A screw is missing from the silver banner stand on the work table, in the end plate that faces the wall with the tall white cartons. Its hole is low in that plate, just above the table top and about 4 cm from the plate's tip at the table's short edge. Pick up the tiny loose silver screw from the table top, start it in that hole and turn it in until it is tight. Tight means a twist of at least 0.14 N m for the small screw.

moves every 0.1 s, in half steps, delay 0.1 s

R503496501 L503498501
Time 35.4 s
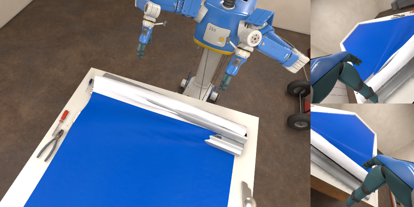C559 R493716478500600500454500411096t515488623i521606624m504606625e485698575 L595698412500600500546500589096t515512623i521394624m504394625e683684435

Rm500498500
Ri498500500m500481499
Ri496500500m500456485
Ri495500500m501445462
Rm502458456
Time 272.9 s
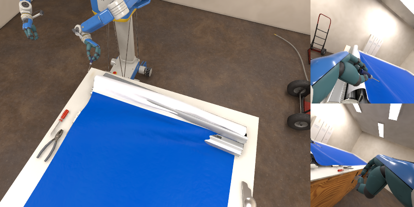C559 R318729504531581449503446416002t518534606i518560608m507543574e290681627 L409736475493534406401508511004t514461623i525440625m506444625e454678520

L459548516500506500500i498507498m500504498e436516518
L449566517500508500500t502490497e437546513
L449578517502508499500e446562510
L461588511502508499500
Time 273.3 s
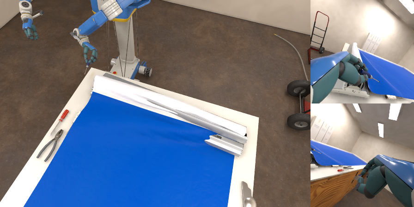C559 R318729504531580449503446416002t518534606i518560608m507543574e290681627 L400746478489534407401508515005t515462624i526440626m506444625e443681522

L476592504
L490596497
L501592496
L504584494
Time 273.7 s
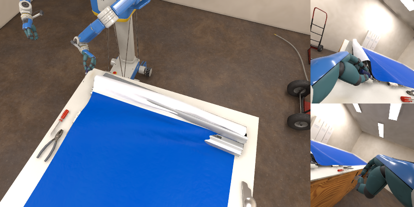C559 R318729504531581449503446416002t518534606i518560608m507543574e290681627 L395765478487534407402509517005t516462624i526440626m506444625e435695524

L504570494
L504554494
L504540499
L504528499
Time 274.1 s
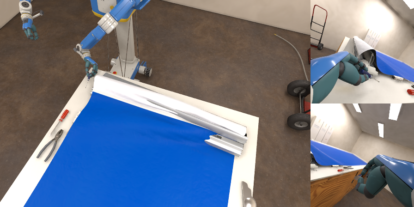C559 R318729504531581449503446416002t518534606i518560608m507543574e290681627 L396778477487534407402509517005t516462624i526440626m506444625e433707526

L502522499t499491496
L502518499
L503514501
L503510501
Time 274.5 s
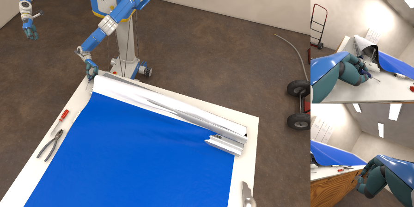C559 R318729504531581449503446416002t518534606i518560608m507543574e290681627 L395783476486534407402509517005t515462623i526440626m506445625e432712527

L502506499
hold
hold
hold
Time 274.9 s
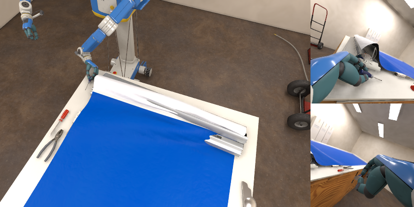C559 R318729504531581449503446416002t518534606i518560608m507543574e290681627 L395784476486534407402509517005t515462623i525440626m506445625e432714527

Lt499493498i498505498m500502498
L503500501t500498500i499502500m500501500
Lt500501500i500499500m500499500
Lt500503500i500497500m500497500
Lt500504500i500497500m500496500
Lm500497500
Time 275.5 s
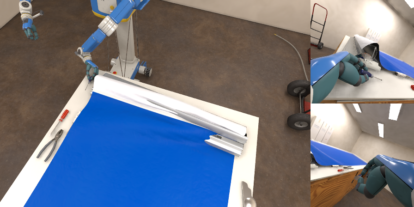C559 R318729504531581449503446416002t518534606i518560608m507543574e290681627 L395785476486534407402509518008t515463624i526438626m506443625e432714527

Li500499500m500498500
Lt500500499
Lt500499500
hold
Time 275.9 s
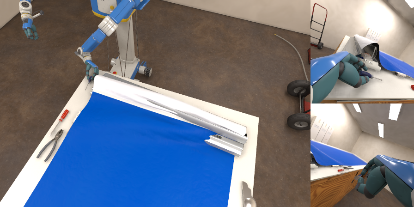C559 R318729504531581449503446416002t518534606i518560608m507543574e290681627 L395785476486535407402509518014t515466623i526436626m506440625e432714527

hold
Lt500503500i499499499m500496500
Lt500504500
Lt500505501i499500500
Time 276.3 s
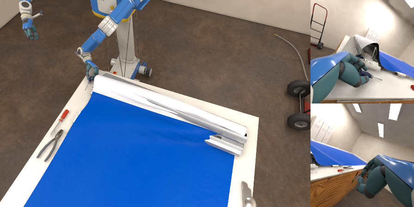C559 R318729504531581449503446416002t518534606i518560608m507543574e290681627 L395785476486535407402509518014t515466624i526436626m506439625e432714527

Li499500500
Lt500504500i499498500m500497500
Lt500503500
hold
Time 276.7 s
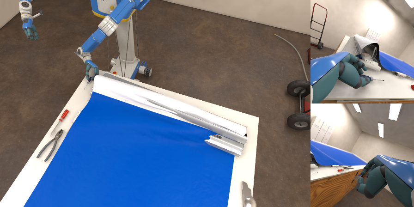C559 R318729504531581449503446416002t518534606i518560608m507543574e290681627 L395785476486535407402509518021t515471624i524435625m506435625e432714527

hold
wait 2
L503494501
L503492503
L503486503
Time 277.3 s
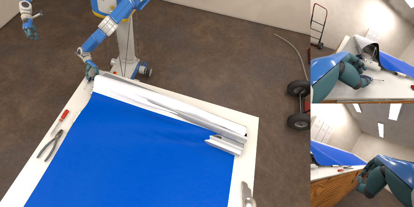C559 R318729504531581449503446416002t518534606i518560608m507543574e290681627 L395784476486535407402509518025t515473624i524433625m506433625e432714527

L504482505
L504472507
L503460514
L501446521
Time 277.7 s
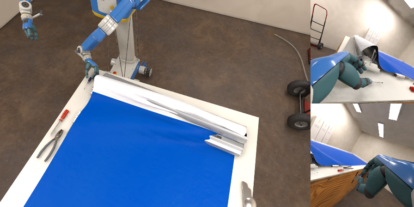C559 R318729504531581449503446416002t518534606i518560608m507543574e290681627 L396781477486535407402509518025t515473624i524433625m506433625e433711526

L498434532
L497420541
L496410550e496426501
L497410552498500501500e485414511
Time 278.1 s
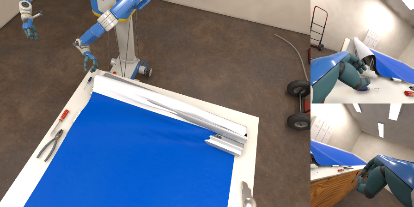C559 R318729504531581449503446416002t518534606i518560608m507543574e290681627 L395768483486535407402509518025t515473624i524433625m506433625e434702525

L495420548e472410524
L498436539e473426526
L498454526e478450522
L501472515e488470515
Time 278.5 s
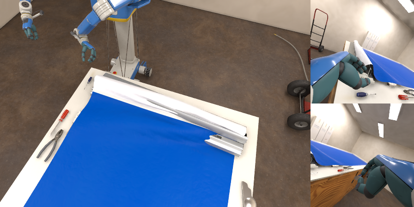C559 R318729504531580449503446416002t518534606i518560608m507543574e290681627 L394754492486534407402508518025t515473624i524433625m506433625e430686528

hold
hold
hold
hold
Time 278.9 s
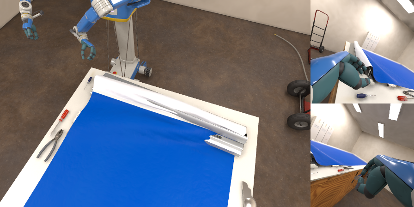C559 R318729504531581449503446416002t518534606i518560608m507543574e290681627 L394752493486534407402508518025t515473624i524433625m506433625e429682530

hold
hold
hold
hold
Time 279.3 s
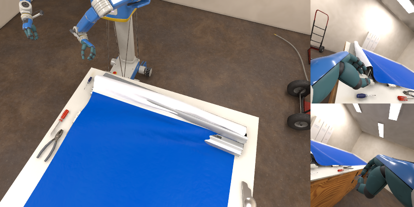C559 R318729504531581449503446416002t518534606i518560608m507543574e290681627 L394752493486534407402509518025t515473624i524433625m506433625e429682530

hold
hold
hold
hold
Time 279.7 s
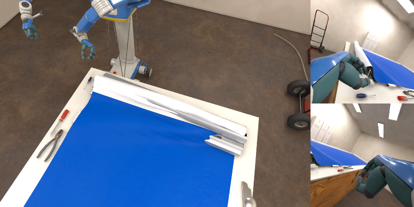C559 R318729504531581449503446416002t518534606i518560608m507543574e290681627 L394752493486534407402508518025t515473624i524433625m506433625e429682530

done
